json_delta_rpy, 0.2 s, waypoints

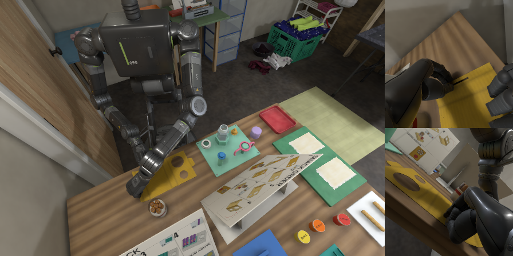R 453 1 9, 53 26 -81, 67 46 58, 0, tips 21 44 80, 17 50 125, 6 43 75, -10 40 67, -22 38 60. L 558 -51 25, 0 0 -100, -49 87 0, 0, tips 15 -50 123, 22 -67 124, 8 -60 131, -10 -43 56, -22 -42 51. Base. Camera 811 208 830, -58 0 -81, 6 100 -4

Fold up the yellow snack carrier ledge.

{"right": {"position": {"x": -0.9, "y": -0.5, "z": -6.7}, "rotation": {"roll": -0.4, "pitch": 0.5, "yaw": -0.1}, "thumb": {"thumb_x": 0.3, "thumb_y": -0.4, "thumb_z": 0.3}, "index": {"index_x": -0.1, "index_y": -0.3, "index_z": -0.8}, "middle": {"middle_x": 0.0, "middle_y": 0.5, "middle_z": 0.7}, "ring": {"ring_x": -0.1, "ring_y": 0.2, "ring_z": 0.1}, "little": {"little_x": 0.0, "little_y": 0.0, "little_z": -0.1}}, "left": {"position": {"x": 0.6, "y": 0.1, "z": -0.9}, "rotation": {"roll": 0.1, "pitch": -0.2, "yaw": 0.2}, "thumb": {"thumb_x": 0.0, "thumb_y": 1.0, "thumb_z": -1.0}, "index": {"index_x": 0.0, "index_y": -3.0, "index_z": 0.0}, "middle": {"middle_x": 0.0, "middle_y": -1.0, "middle_z": -1.0}, "ring": {"ring_x": -0.1, "ring_y": -0.3, "ring_z": -0.2}, "little": {"little_x": 0.7, "little_y": 0.9, "little_z": 0.7}}}
